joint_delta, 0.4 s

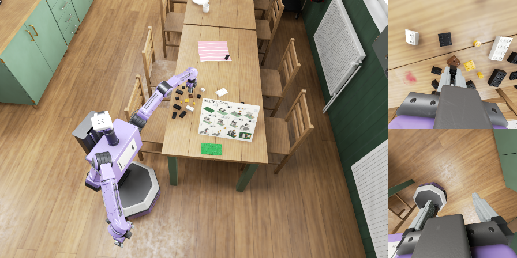R joints 164 -14 -43 105 47 -87 -22, 399 -430 959, 0 0 -100, 0 -100 0, 94. L joints 151 44 -69 62 38 -82 -63, 235 784 826, 0 0 -100, -12 -99 0, 14. Torso joints 552. Base. Camera 786 -542 2431, -19 51 -84, 91 41 4

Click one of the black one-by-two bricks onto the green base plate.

L516306521785501632522486 B500500500
